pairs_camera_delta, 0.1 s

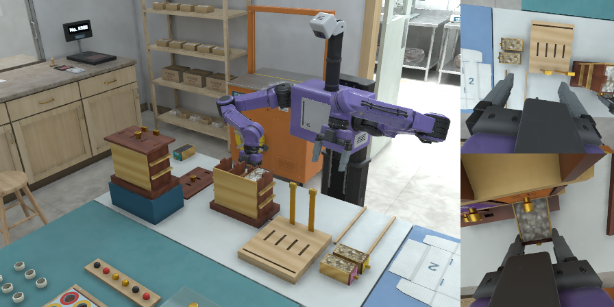R 79 111 1895, -9 95 29, -80 -24 55, 56. L 332 32 1457, -20 96 21, -72 -29 63, 94. Base. Camera 1009, -3 -90 -44

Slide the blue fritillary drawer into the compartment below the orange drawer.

R: position x=-19 y=+12 z=-23 rotation rx=-0.2 ry=-0.1 rz=+0.1 grip=-10 | L: position x=+0 y=+0 z=+0 | base forward=+0 left=+0 turn_left=+0.0
